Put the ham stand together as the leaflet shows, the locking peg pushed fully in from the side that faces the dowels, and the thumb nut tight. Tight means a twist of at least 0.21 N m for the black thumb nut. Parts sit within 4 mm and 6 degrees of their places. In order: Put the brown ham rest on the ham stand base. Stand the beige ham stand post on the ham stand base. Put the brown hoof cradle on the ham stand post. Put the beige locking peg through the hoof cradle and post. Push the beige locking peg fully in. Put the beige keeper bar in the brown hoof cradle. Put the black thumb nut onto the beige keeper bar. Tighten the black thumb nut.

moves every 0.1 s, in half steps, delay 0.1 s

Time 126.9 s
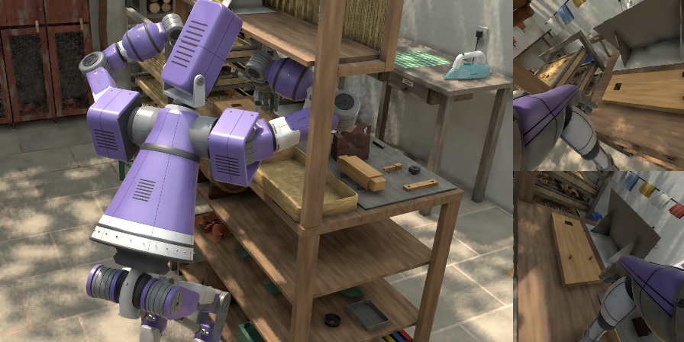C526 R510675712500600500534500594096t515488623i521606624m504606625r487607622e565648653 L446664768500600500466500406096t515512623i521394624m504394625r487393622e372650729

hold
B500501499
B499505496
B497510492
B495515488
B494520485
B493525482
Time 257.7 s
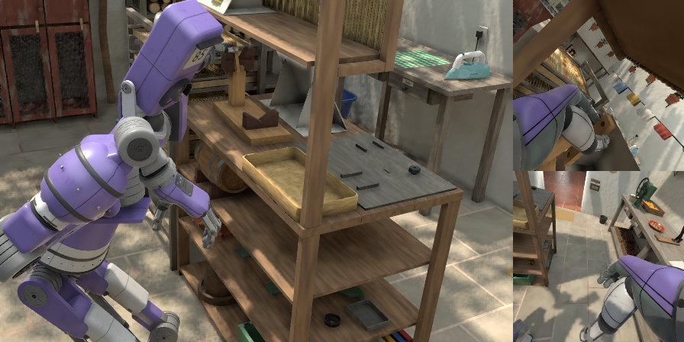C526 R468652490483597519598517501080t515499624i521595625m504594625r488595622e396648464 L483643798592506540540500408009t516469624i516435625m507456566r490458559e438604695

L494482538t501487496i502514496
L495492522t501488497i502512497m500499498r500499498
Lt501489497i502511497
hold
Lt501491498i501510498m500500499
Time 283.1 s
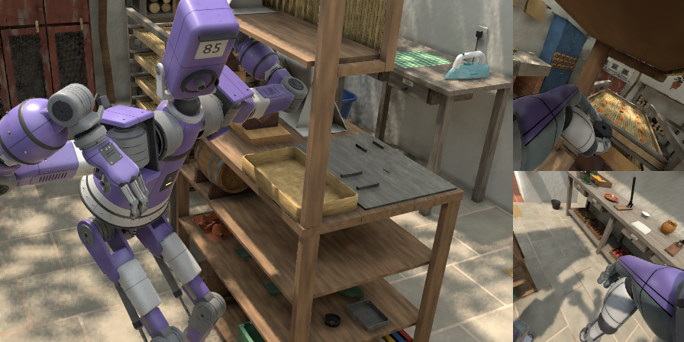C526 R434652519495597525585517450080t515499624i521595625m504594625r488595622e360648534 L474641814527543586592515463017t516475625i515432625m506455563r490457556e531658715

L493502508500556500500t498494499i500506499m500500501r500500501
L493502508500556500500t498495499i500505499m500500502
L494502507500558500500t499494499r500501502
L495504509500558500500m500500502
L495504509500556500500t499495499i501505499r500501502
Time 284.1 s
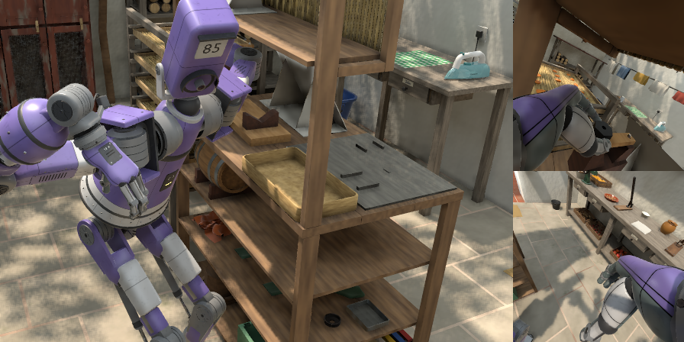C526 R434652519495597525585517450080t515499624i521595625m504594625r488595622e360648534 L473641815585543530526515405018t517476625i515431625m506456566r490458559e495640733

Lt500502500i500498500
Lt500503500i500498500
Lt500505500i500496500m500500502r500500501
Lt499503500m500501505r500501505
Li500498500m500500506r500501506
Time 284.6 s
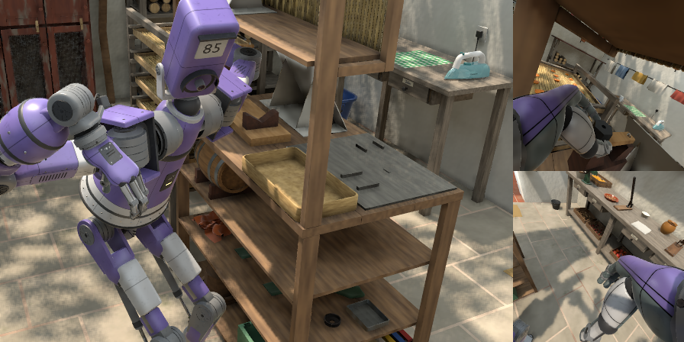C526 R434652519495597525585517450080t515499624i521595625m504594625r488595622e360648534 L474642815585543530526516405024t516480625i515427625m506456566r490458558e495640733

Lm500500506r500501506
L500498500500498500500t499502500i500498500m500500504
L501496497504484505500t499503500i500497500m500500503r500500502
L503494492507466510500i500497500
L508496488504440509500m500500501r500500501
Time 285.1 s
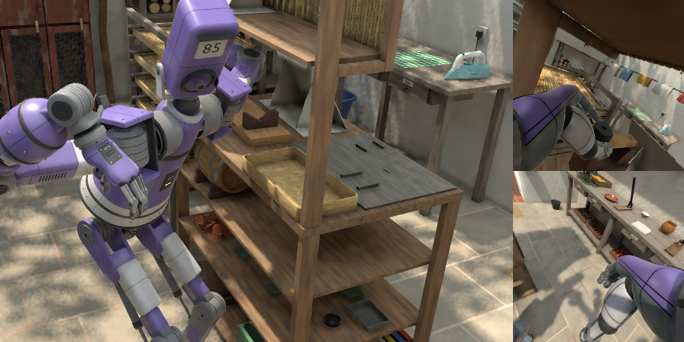C526 R434652519495597525585517450080t515499624i521595625m504594625r488595622e360648534 L473641815581544538534518408028t515483625i515423625m506456573r490460565e498641733

L511500486500416504500
L514502487498406501500
L515502491500404500500
L515498495503420501500
L513496500504440503500t500498500e534536464
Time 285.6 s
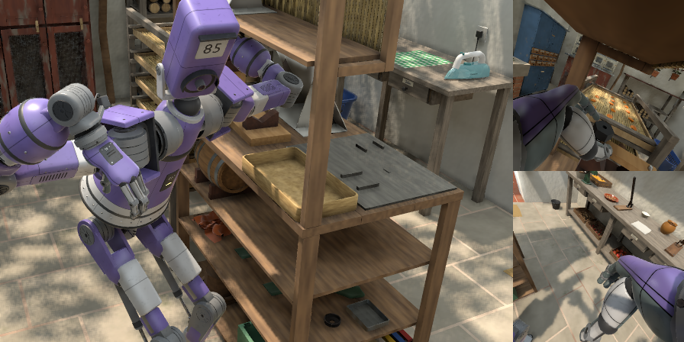C526 R434652519495597525585517450080t515499624i521595625m504594625r488595622e360648534 L475641813531547583588519457030t515484625i515422625m506456574r490460566e528656718

L508496503502464504500t500499500i500501500e516520482
L504498503501484502500
hold
Li500501500
hold
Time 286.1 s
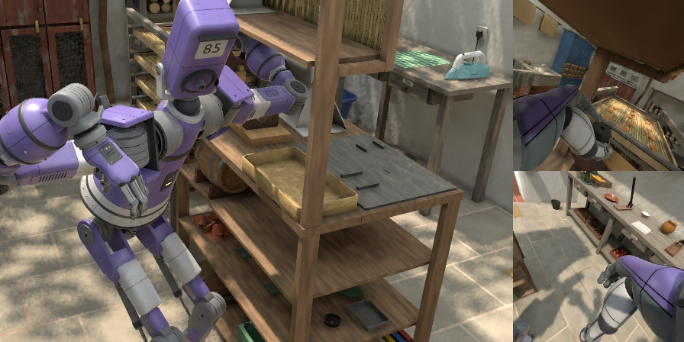C526 R434652519495597525585517450080t515499624i521595625m504594625r488595622e360648534 L475641814510546588595521478028t515483625i515423625m506456574r490460566e533660713

hold
L500500500500494500500
L502502499500490500500t500497500i500503500
L503502501t500494500i500505500
Li500505500
Lt500495500i500505500
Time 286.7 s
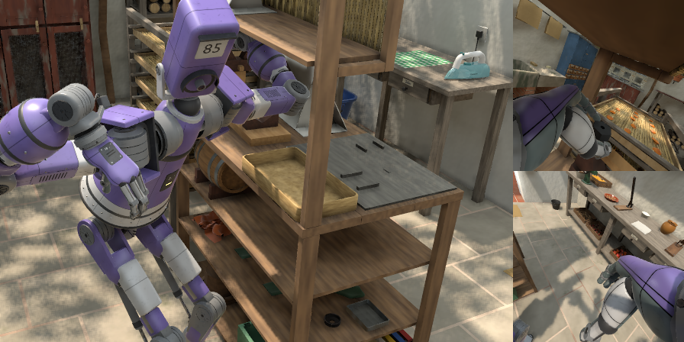C526 R434652519495597525585517450080t515499624i521595625m504594625r488595622e360648534 L475641814507546589596521482023t515479625i515427625m506456574r490460566e533661712

Lt500497499
Lt501489498i501511498m500500498r500500498
Lt501480494i502519494m500500497r500500497
Lt502475492i503525491m500500497
L500500500500502500500t502477493i504523493m500500497r500500497
L497500499500514500500t502477493i504523493m500500497r500500497
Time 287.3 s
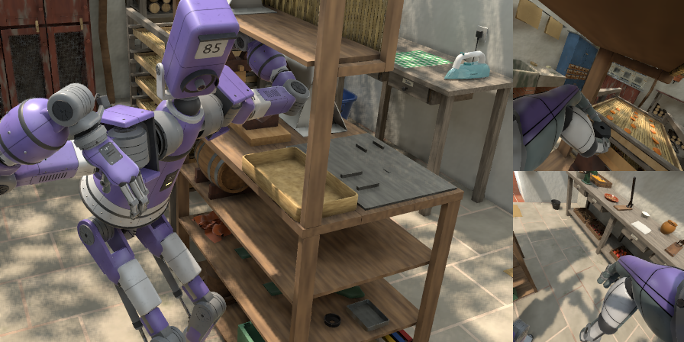C526 R434652519495597525585517450080t515499624i521595625m504594625r488595622e360648534 L475641814507546589596521482015t515474624i515432625m506456571r490460563e533661712

L494500501500530500500i503522493m500500497
L490502502499548498500t500479494i502521494m500500497r500500497
L489502505500562500500t500482495i502518495m500500497
L489500505500570500500t500485496i503515496m500500497r500499497
L490500507500572500500t499488497i502512497m500500497
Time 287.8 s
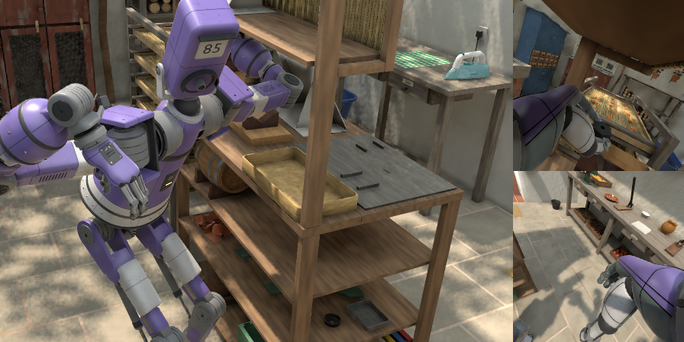C526 R434652519495597525585517450080t515499624i521595625m504594625r488595622e360648534 L475641814540546579582520447016t516474624i515432625m507456566r490459559e528657718

L493500508500574500500t499490498i502510498r500499498
L493500508502572499500t499491498i501509498m500499498r500499499
L492500506502562499500
L495500504500544500500t500493499i501506499
L498500501500524500500t500498500i501502500
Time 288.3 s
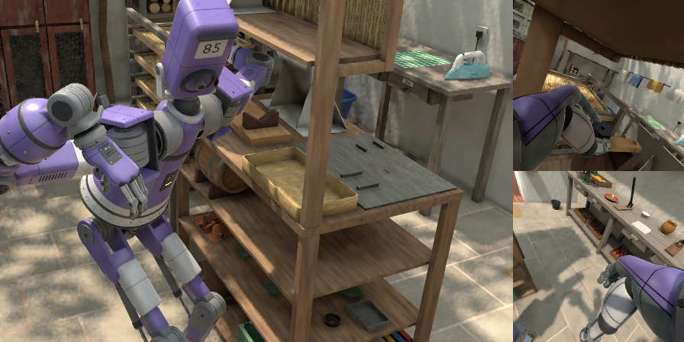C526 R434652519495597525585517450080t515499624i521595625m504594625r488595622e360648534 L474641815578546543537521410017t515475624i515432625m507455563r490458557e505643731

L499500498500504500500t500501500i500499500m500501501r500501500
L500500496500486500500t500501500i500499500
L501500493500470500500t500502500i500499500
L504502489497442499500t500502500i500498500
L509502487497418499500t500506500i500495500m500500502r500500502
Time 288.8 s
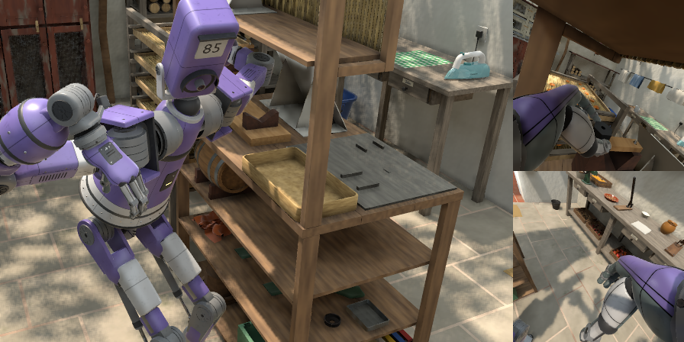C526 R434652519495597525585517450080t515499624i521595625m504594625r488595622e360648534 L473641814573546550546521414020t516477625i515429626m507456564r490459557e506643731

L516502486498406501500t499507500i500493500m500501506r500501505
L518502492500408500500t499496500i500504500m500500510r500501509
L514498498503422501500t500493499i501506499
L512496503502440504500t501485498i501514498m500499502r500500502
L511496504501460502500t500499500i500503500m500500501r500500501
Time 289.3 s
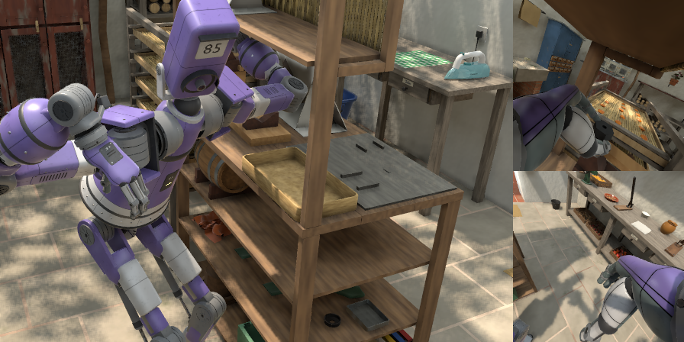C526 R434652519495597525585517450080t515499624i521595625m504594625r488595622e360648534 L475641813518546587593520470019t515477624i515429625m507457573r490460565e532659714

L505498502501478502500t501494499i501506499
Lt502485496i502516496m500500498r500499498
L501500502500502500500t503475492i504524492m500500497r500500497
L498500501500516500500m500500497
L494500501500530500500t502476493i503525492m500500497r500500497
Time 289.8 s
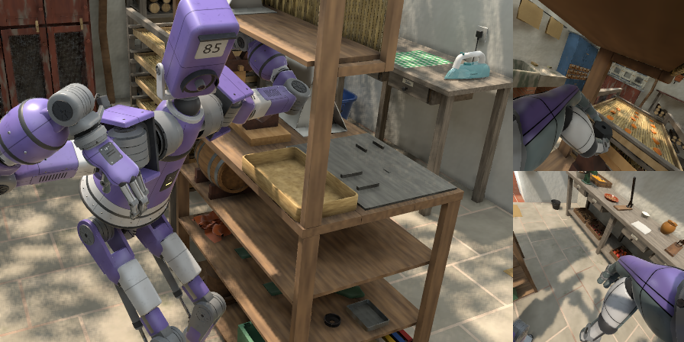C526 R434652519495597525585517450080t515499624i521595625m504594625r488595622e360648534 L475641814508546588596521481015t515474624i516431625m507457571r490460563e534660712

L490500502500546500500m500500497
L489500505500562500500i502524492m500500497r500500497
L490500507500572500500t501480494i503520494m500500497r500499497
L490500507500572500500t501484496i503516496m500500497
L491500509500572500500t500487497i502513497m500500497r500499498
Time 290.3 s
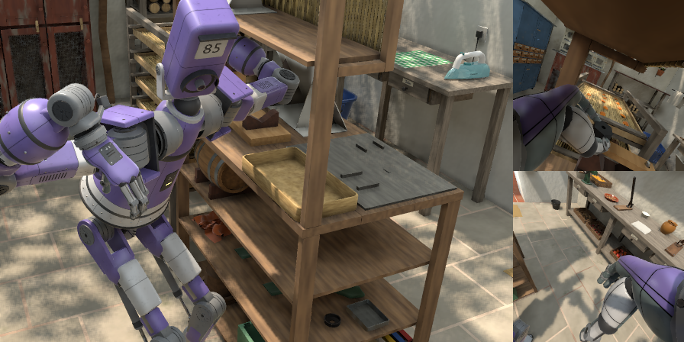C526 R434652519495597525585517450080t515499624i521595625m504594625r488595622e360648534 L475641814549546574575520437015t515474624i515432625m507456566r490459558e525654720

L493500508502572499500t500489498i502511498r500499498
L494500505502562499500t500490498i501509498m500499498
L494500505500550500500t500492498i501507498
Lt500497499i500503499m500500501
Lt500501500i501500500m500501501r500501501
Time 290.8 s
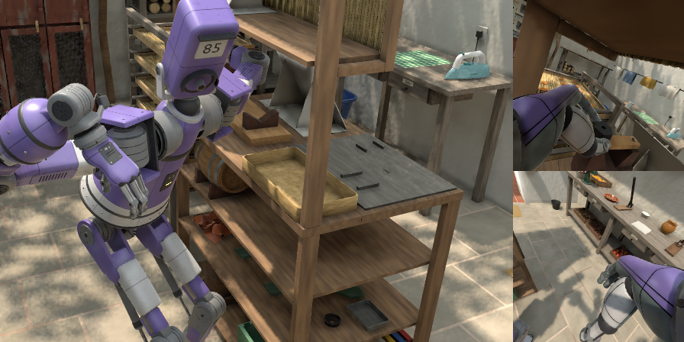C526 R434652519495597525585517450080t515499624i521595625m504594625r488595622e360648534 L474641815580546538532521408017t515476624i515431625m507456563r490458556e502643732

L502500495500488500500t500501500i500499500
L501500493500472500500t500502500i500498500
L505502491500444500500t500502500i500498500
L509502487500420500500t500505500i500495500m500500501r500500501
L516502486497408499500t500507500i500494500m500500505r500501505
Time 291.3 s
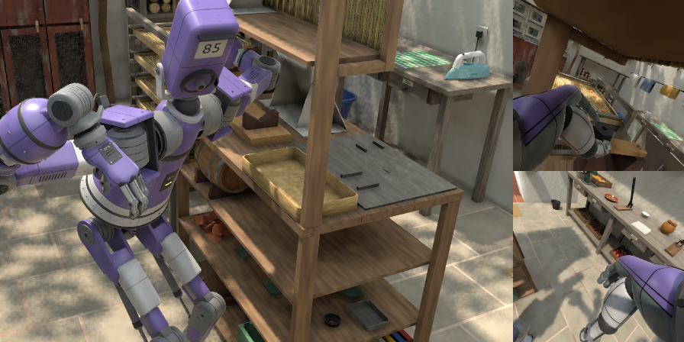C526 R434652519495597525585517450080t515499624i521595625m504594625r488595622e360648534 L473641814565546560558521421021t515479624i515428625m507457564r490459557e510646729

L515500491498408501500t500497500i500502500m499500510r500501509e594568427
L514500496501418502500t500494500
L512498501503434501500
L511496504503458501500t500499500
L506496504502480504500t501495499i501505499m500499500r500500499
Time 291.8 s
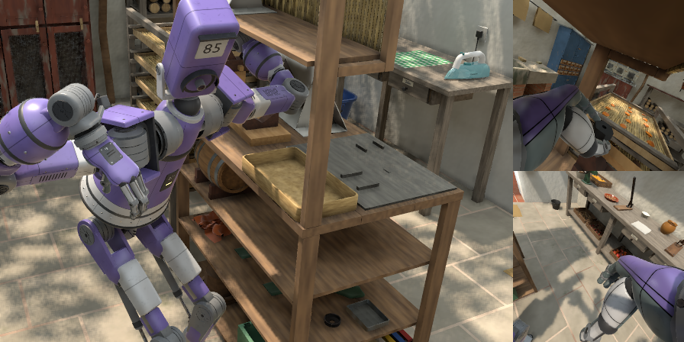C526 R434652519495597525585517450080t515499624i521595625m504594625r488595622e360648534 L475641814512546588595520477019t515477625i515428625m506457574r490460566e533660713

Lt501485497i502515497m500500497r500500497
L500500500500498500500t502476493i503523493
Lt502475492i503524492m500500497r500500497
Lt502475492i503524492m500500497r500500497
Lm500500497r500500497
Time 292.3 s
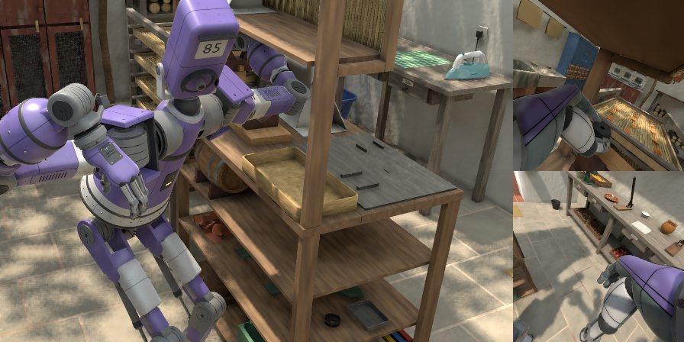C526 R434652519495597525585517450080t515499624i521595625m504594625r488595622e360648534 L475641814506546589596521482015t515474624i515431625m506457570r490460563e534660712

L498502501500512500500t502476493i504523493m500500497r500500497
L494502501500528500500t502478494i504521494m500500497r500500497
L490502502499546498500t501481495i503519495m500500497
L489502505497564499500t500484495i502517495m500500497r500499498
L488502508500574500500t500486496i502515496r500499498
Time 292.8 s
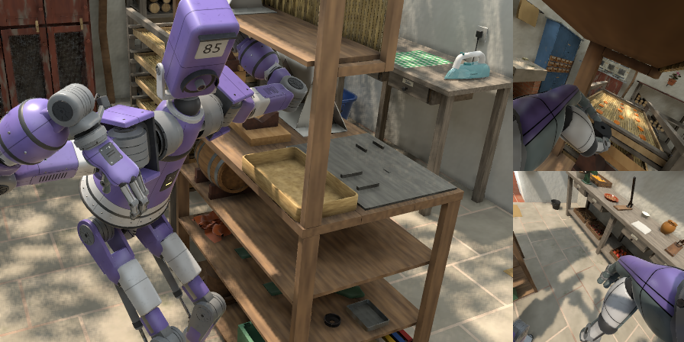C526 R434652519495597525585517450080t515499624i521595625m504594625r488595622e360648534 L475641814529546584589520459015t516474624i515431625m506457565r490460558e531658715

L490502507503576501500t500487497i502513497m500499498
L491502509500576500500t500485496i502514497r500499499
L493500510500576500500t500481494i502518495m500499499
L494500507500566500500r499498499
L496502506500550500500t500484496i502516496
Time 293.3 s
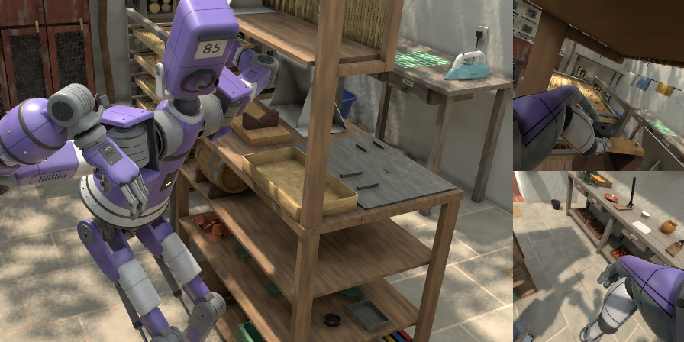C526 R434652519495597525585517450080t515499624i521595625m504594625r488595622e360648534 L474641815575546547542521412016t516474624i515431625m506455563r490458556e509645730

L497500504500528500500t500494499i501507499r500501500
L500500500500508500500t500501500i501500500
L501500497500488500500t500501500i500499500
L499500494500474500500t500502500i500498500
L504502489500446500500t500502500i500498500
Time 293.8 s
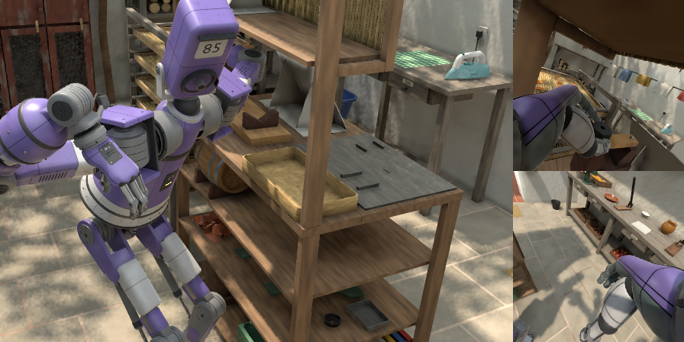C526 R434652519495597525585517450080t515499624i521595625m504594625r488595622e360648534 L474641815580546538532521408019t516476624i515429625m506455563r490458556e499641733

L509502487500416500500t500505500i500496500m500500501r500500501
L516502486498402501500t500508500i500494500m500501505r500501505
L516502488500404500500t500503500i500499500m500501510r500501508
L515498493502414499500t499494500i500505500m500501510r500501508
L513496500503430501500t499494500i500505500
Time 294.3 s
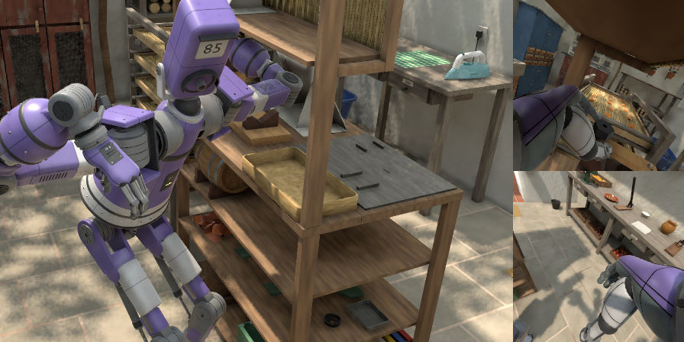C526 R434652519495597525585517450080t515499624i521595625m504594625r488595622e360648534 L475642813532547583587520455027t515482624i515424625m506457570r490460562e528655718

L511496504502454504500t500495500i500505500
L506496504501474502500r500500501
Lt501489498i501511498m500500498r500500499
Lt502480494i503520494m500500497r500500497
L498500501500510500500t502475492i503524492m500500497
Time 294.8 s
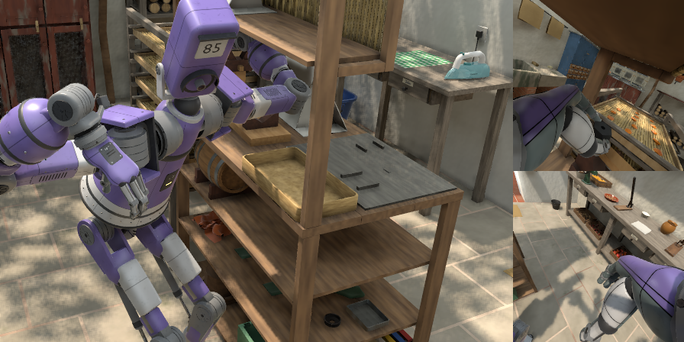C526 R434652519495597525585517450080t515499624i521595625m504594625r488595622e360648534 L475641814506546589596520483016t515475624i515431625m506457573r490460565e534659712

L496500500500524500500m500500497r500500497
L492502502500544500500t502476492i504524492m500500497r500500497
L488502503500562500500m500500497
L489500505500574500500t501478493i504522493m500500497r500500497
L490498507501578502500t500480494i502520494m500500497r500499497
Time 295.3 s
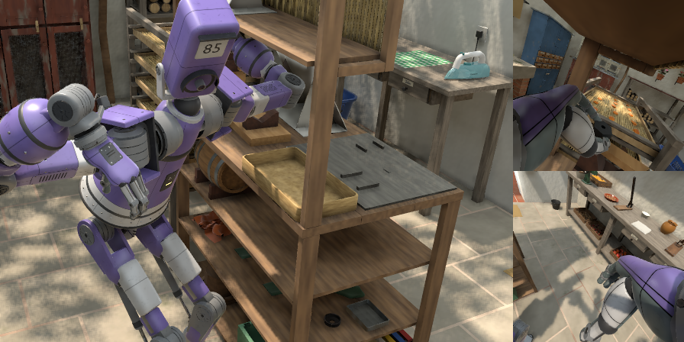C526 R434652519495597525585517450080t515499624i521595625m504594625r488595622e360648534 L475641814537546580584520449015t516474624i516431625m506457568r490460560e530656716

L491498509501578502500t500482495m500500497
L491500509502578499500t500483495i502518495m500500497r500499498
L493500508502568499500t500484496i503516496m500499498r500499498
L494500507500554500500t500486497i503514497
L497500504500534500500t500493499i501507499r500499500
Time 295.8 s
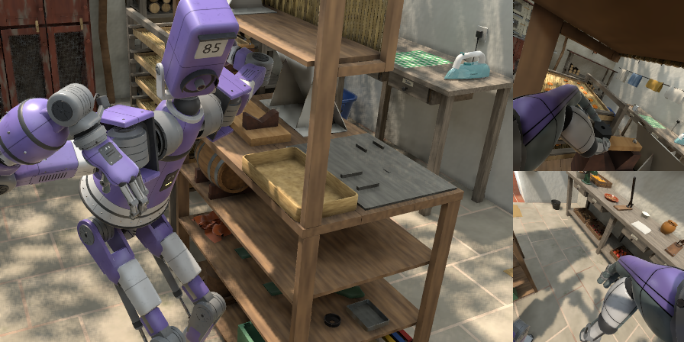C526 R434652519495597525585517450080t515499624i521595625m504594625r488595622e360648534 L474641815579546541535521409016t516474624i515431625m506456564r490458556e505644731

L500500500500512500500t500499500i499500500m500501501r500501501
L501500497500492500500t500501500i499499500
L500500496500478500500t500501500i500499500
L503500492500452500500t500502500i500499500
L508502488498420501500t500503500i500497500
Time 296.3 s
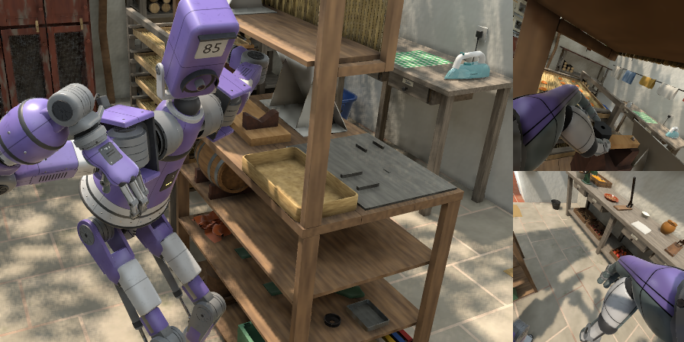C526 R434652519495597525585517450080t515499624i521595625m504594625r488595622e360648534 L473641815578546543537521410018t516476624i514429625m506457565r490459557e501643732

L515502484498404501500t500509500i500493500m500500504r500500504
L518502487500402500500t500509500m500500506r500501506e619570418
L515500493502410499500t500498500i501502500m500499509r500501508e581560432
L511498499503428501500t500485498i502513498m500499505r500500504
L511496504502450504500t500496500i501502500m500499503r500500503
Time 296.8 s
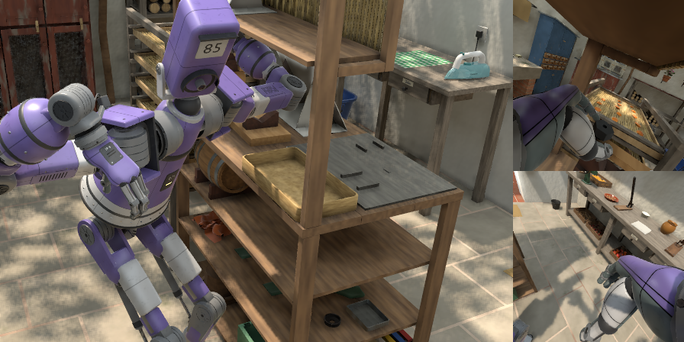C526 R434652519495597525585517450080t515499624i521595625m504594625r488595622e360648534 L475642813523546586592519465026t515482625i515425625m506457572r490460564e531658716

L508496503501470502500t500496500i500503500m500500501
L503498501501486502500t500496499i500505499
L500500500500498500500t501485496i501516496m500500497r500500498
L498500501500508500500t502476493i503524493m500500497r500500497
L496500502500522500500m500500497r500500497
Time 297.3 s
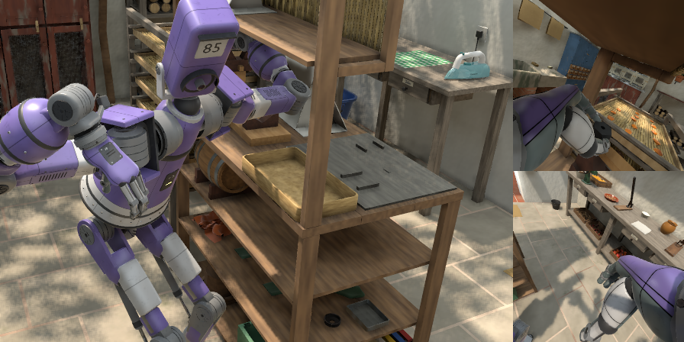C526 R434652519495597525585517450080t515499624i521595625m504594625r488595622e360648534 L475641814506546589596521482016t515475624i515431625m506456572r490460565e534660712

L494502501499540498500t502476493i504523493m500500497r500500497
L488502503499558498500m500500497r500500497
L489502505500570500500t501477493m500500497r500500497
L490500507501578502500t500479493i502522493m500500497r500500497
L491500509501578502500t500480494i502520494m500500497r500499497
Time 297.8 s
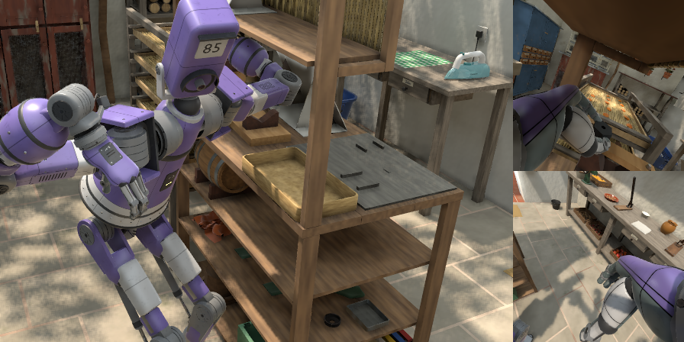C526 R434652519495597525585517450080t515499624i521595625m504594625r488595622e360648534 L475641814546546576578520440015t516474624i516431625m507456568r490460560e527655719

L492500511502576499500t500481494m500500497
L493500508502570499500t500482495i503518495m500500497r500499498
L494500505500558500500m500499498r500499498
L495500504500538500500t500490498i501510498r500500499
Lt500499500i500501500m500500501r500500501
